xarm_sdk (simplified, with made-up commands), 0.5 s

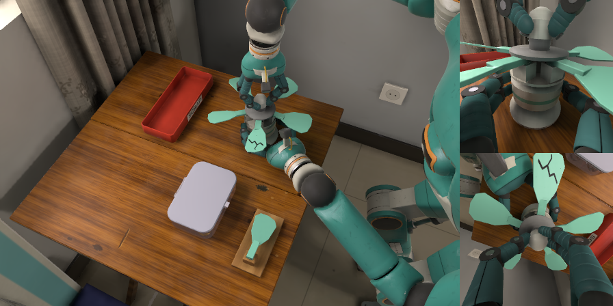R 474 -171 762, 1 1 -100, 99 16 1, 15, tips 0 -16 144, 12 11 144, -12 20 146. L 475 -170 680, 55 -83 -13, -83 -55 0, 69, tips 0 44 145, 12 -42 146, -12 -42 147. Base. Camera 460 446 1451, 9 -56 -82, -99 -9 -4
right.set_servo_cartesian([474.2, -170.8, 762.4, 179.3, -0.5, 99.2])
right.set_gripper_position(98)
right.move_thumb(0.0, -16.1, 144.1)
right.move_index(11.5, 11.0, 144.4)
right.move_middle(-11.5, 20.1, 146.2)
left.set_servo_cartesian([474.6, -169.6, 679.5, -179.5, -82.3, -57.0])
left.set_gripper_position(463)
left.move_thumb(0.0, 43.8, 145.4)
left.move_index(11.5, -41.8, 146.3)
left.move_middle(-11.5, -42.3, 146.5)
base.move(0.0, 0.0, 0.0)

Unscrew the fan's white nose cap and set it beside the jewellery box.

right.set_servo_cartesian([473.3, -174.2, 762.3, 179.5, -0.2, 142.3])
right.set_gripper_position(1)
right.move_thumb(0.0, 15.0, 125.6)
right.move_index(11.5, -6.0, 136.4)
right.move_middle(-11.5, -8.9, 133.2)
left.set_servo_cartesian([473.7, -168.5, 678.2, -179.7, -82.3, -57.0])
left.set_gripper_position(363)
left.move_thumb(0.0, 5.0, 134.6)
left.move_index(11.5, -10.3, 139.6)
left.move_middle(-11.5, -9.8, 139.8)
base.move(-0.1, 0.0, 0.0)
